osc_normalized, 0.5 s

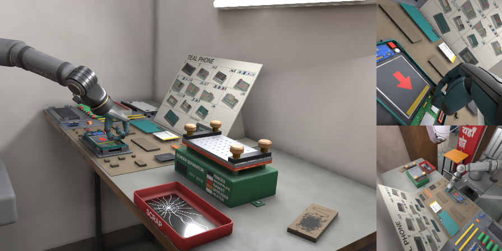R 469 -11 23, 0 0 -100, 100 4 0, 0, tips 14 34 90, 16 42 90, 5 37 55. Base. Camera 98 -946 353, 53 80 -26, 84 -54 4

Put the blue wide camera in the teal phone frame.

[-0.001, -0.003, 0.042, 0.000, 0.000, 0.000, 0.99, -0.002, -0.009, 0.007, -0.002, 0.010, 0.006, 0.000, 0.006, 0.000, 0.000, 0.000, 0.000]
